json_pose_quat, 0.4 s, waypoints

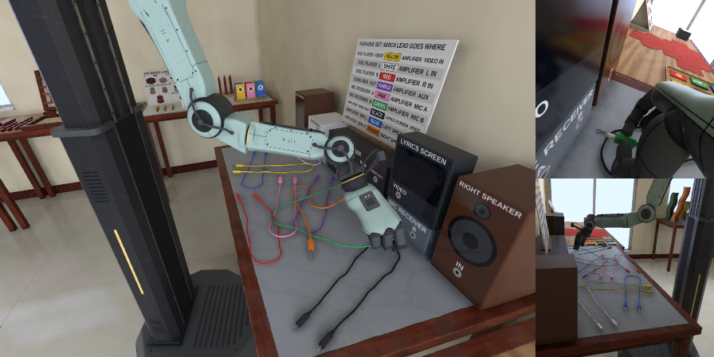R 622 -208 828, 29 7 -96, 23 -97 0, 1, tips 22 41 128, 25 68 131, 8 55 74, -14 52 67. Base. Camera 366 -714 1310, -5 87 -49, 100 3 -6
{"arm": {"position": [0.622, -0.208, 0.828], "rotation": [0.017, -0.982, -0.113, -0.148], "gripper": 0.001, "thumb": [0.022, 0.041, 0.128], "index": [0.025, 0.068, 0.131], "middle": [0.008, 0.055, 0.074], "ring": [-0.014, 0.052, 0.067]}, "base": [0.000, 0.000, 0.000]}

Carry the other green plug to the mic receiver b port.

{"arm": {"position": [0.623, -0.207, 0.828], "rotation": [0.015, -0.982, -0.109, -0.150], "gripper": 0.000, "thumb": [0.024, 0.050, 0.124], "index": [0.027, 0.058, 0.126], "middle": [0.008, 0.054, 0.075], "ring": [-0.014, 0.053, 0.067]}, "base": [0.000, 0.000, 0.001]}
